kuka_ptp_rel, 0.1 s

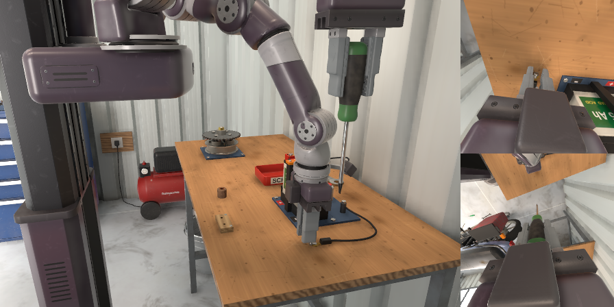R joints 30 -3 41 106 0 36 -112, 326 -344 345, 0 0 -100, 99 -15 0, 30. L joints -53 90 1 57 0 32 -132, 353 -203 31, -1 0 -100, 8 100 0, 17. Torso joints 883. Base. Camera 63 -733 395, 23 92 -31, 97 -24 -1

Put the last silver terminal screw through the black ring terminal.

R: GRIP(0.0)
L: PTP_REL {A1 -0.06, A2 1.07, A3 -0.14, A4 -1.09, A5 -0.01, A6 0.15, A7 0.07}
